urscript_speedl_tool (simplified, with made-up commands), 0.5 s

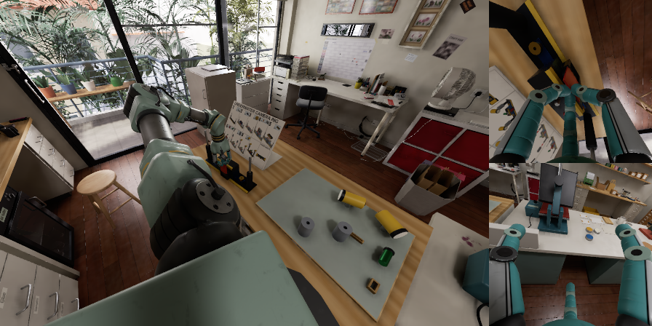R 446 392 -482, 83 29 47, 41 25 -88, 142, tips 0 -82 147, 71 41 147, -71 41 147. L -111 555 632, 5 100 3, -69 6 -72, 0, tips 0 9 146, 6 -4 145, -6 -4 146. Base. Head 66 41. Camera 672, 0 66 75, 100 0 0

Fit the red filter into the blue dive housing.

right: speedl(in_tool([0.000, 0.001, 0.000, 0.00, 0.00, 0.00]), a=5)
right: rq_move(0)
right: set_thumb([0.000, 0.000, 0.000])
right: set_index([0.000, 0.000, 0.000])
right: set_middle([0.000, 0.000, 0.000])
left: speedl(in_tool([-0.001, 0.001, 0.028, 0.00, 0.00, 0.00]), a=5)
left: rq_move(248)
left: set_thumb([0.000, 0.000, 0.000])
left: set_index([0.000, 0.000, 0.000])
left: set_middle([0.000, 0.000, 0.000])
set_base([0.000, 0.000, 0.000])
set_head([0.00, 0.00])
